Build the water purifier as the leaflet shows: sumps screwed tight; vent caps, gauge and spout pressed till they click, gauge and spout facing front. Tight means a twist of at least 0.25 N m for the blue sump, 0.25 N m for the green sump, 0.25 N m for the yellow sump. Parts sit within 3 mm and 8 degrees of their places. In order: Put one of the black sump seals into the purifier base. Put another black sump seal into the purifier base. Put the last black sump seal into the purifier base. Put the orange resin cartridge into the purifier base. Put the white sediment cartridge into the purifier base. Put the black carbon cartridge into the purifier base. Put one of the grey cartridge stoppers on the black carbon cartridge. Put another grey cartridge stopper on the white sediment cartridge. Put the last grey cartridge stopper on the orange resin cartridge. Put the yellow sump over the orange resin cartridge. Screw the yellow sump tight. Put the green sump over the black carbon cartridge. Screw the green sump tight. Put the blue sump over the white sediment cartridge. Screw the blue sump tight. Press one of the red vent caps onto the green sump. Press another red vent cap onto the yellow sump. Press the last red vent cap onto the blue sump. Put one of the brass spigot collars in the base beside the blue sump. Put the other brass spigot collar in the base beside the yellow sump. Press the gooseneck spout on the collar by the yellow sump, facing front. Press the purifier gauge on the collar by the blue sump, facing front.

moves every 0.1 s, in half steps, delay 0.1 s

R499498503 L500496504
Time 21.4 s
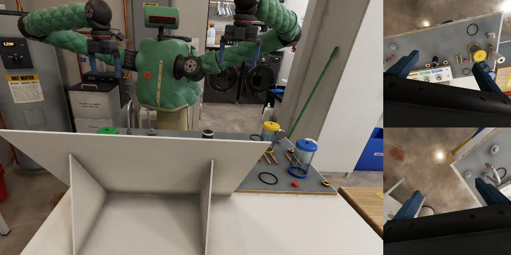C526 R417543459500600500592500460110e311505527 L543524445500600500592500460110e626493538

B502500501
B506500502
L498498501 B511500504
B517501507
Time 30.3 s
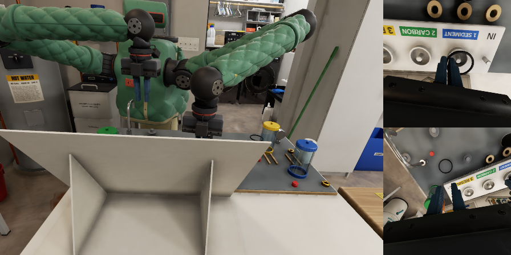C526 R463552412500600500599500483018e339503437 L511583382500600500599500484004e598486464

hold
hold
L499498503
L500496504
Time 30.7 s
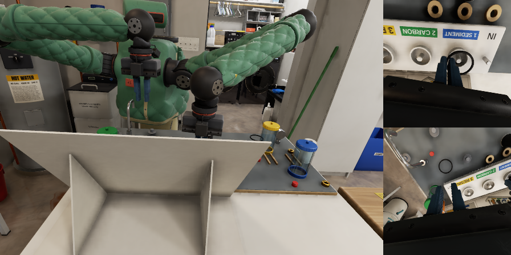C526 R462552412500600500599500483018e339503437 L510583382500600500599500484004e598486464

hold
hold
hold
L497504503
L499512503
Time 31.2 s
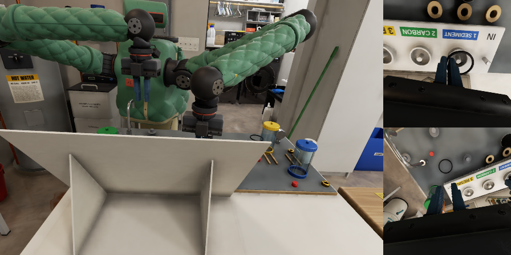C526 R463552412500600500599500483018e339503437 L511583382500600500599500484005e598486464

L499514503
L499512503
L499508503
L499504503
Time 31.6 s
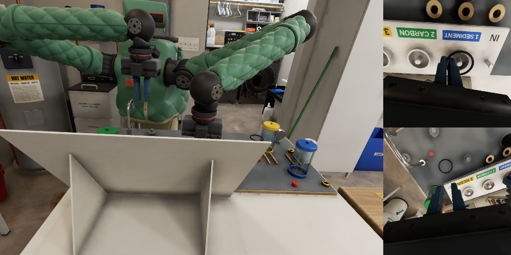C526 R462552412500600500599500483018e339503437 L511586382500600500599500484005e598487463

hold
hold
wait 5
L497496503500502500510
L497496503500502500508
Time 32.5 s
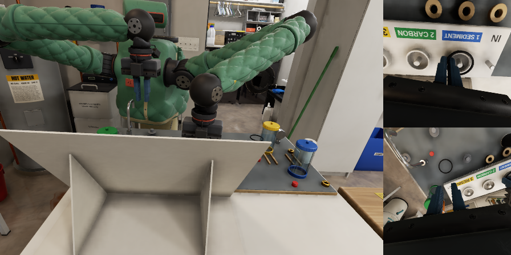C526 R462552412500600500599500483018e339503437 L511587382500600500599500484005e598487463

hold
hold
R501506502 L500486504
R503522503 L502470504
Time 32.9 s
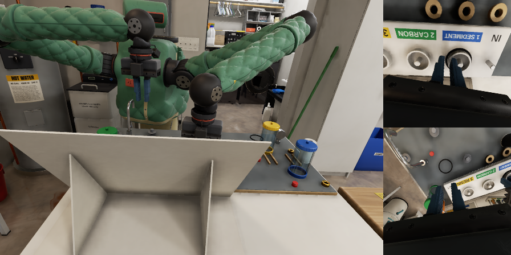C526 R463552412500600500599500483018e339503436 L511586382500600500599500483013e598487463

R506548504 L515456515500498500500
R510576502 L540448537
R512586503 L554454551499498498505
R512582503 L558464554499496498500
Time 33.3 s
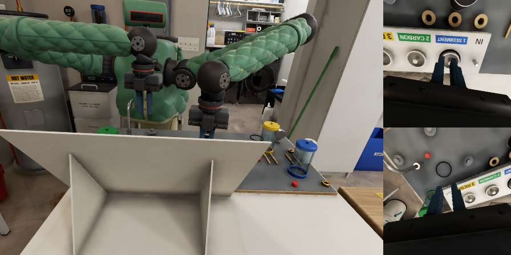C526 R465568412500600500599500483018e341512433 L518577388500600500599500484013e607492474

R510574502e513544484 L554474551
R505562502e514532487 L548480545502498499500
R503542501 L540484537502498499500e538564534
R501530502 L533486532e534570524
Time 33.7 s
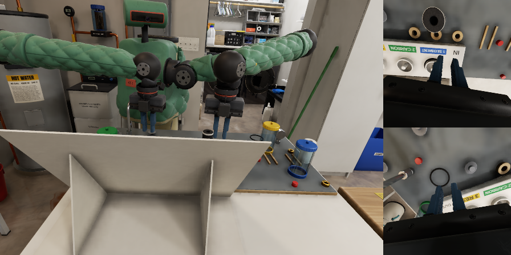C526 R467580412500600500599500483018e342517431 L527573396500600500599500486018e615501484

R502528504 L532488530499498498500e528560525
R503526503 L533488532499496498500e514516533
R501520502 L534486533e504472544
R497512503 L535484535502498499500e494440553
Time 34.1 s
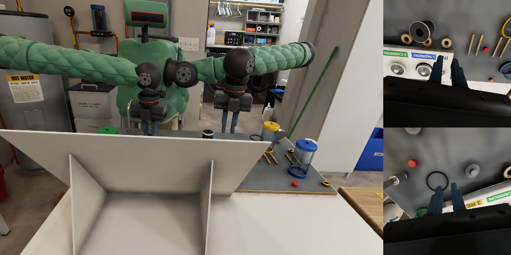C526 R468587412500600500599500483018e343520430 L535571402500600499599500488018e622513493

R497510503 L537486536502498499500e490434557
R499510503 L541486539500496500500e492452558
R501504502 L548486545500496500500e496464567
L560484553499496498500e495466580
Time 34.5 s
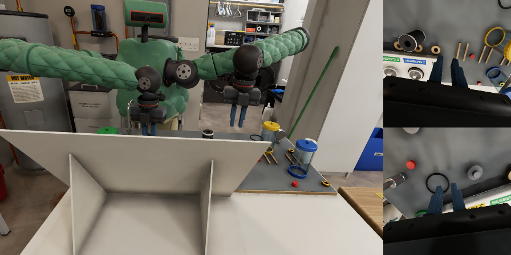C526 R467590412500600500599500483018e343522430 L545568412500600500600500491018e620496513

L567484560499494498500e491466591
L572484567500494500500e485466598
L575490568502494499500
L577498569502494499500
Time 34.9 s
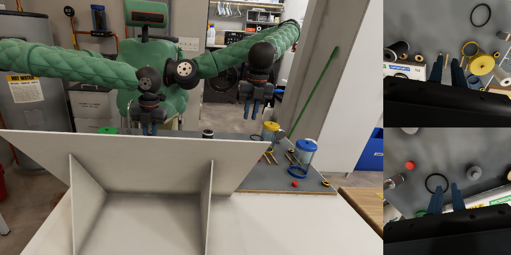C526 R468590412500600500599500483018e343522430 L559566423499600499600500494018e618490531

L577510569500494500500
L574522566
L566540559501496497500
L557560552501496497500
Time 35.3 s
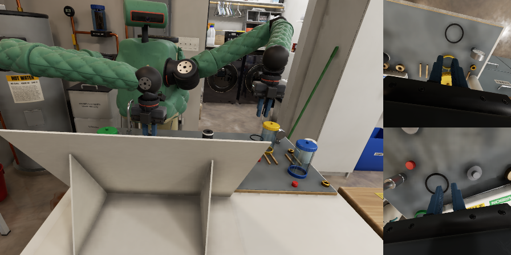C526 R467590412500600500599500483018e343522430 L575571438499600499600501498018e613486554

L537568536
L523570523500496500500
L512558512
R499498503 L505540507
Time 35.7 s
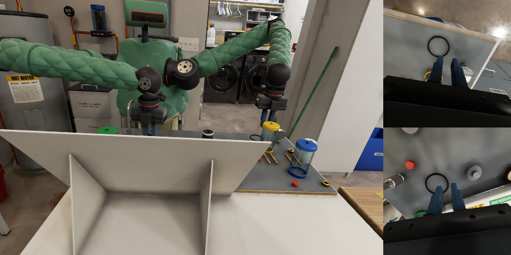C526 R468590412500600500599500483018e343523430 L583587444499600500600501501018e612487560

L500518504
L498504505499500498500
hold
hold
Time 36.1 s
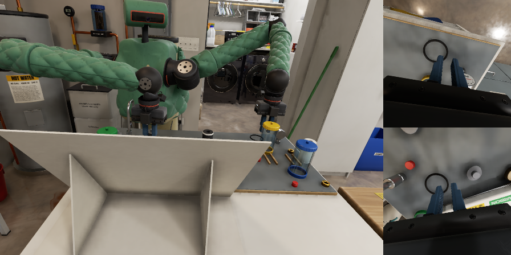C526 R468590412500600500599500483018e343523430 L584590445500600500600500501018e612487559

hold
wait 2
L498498501
hold
hold
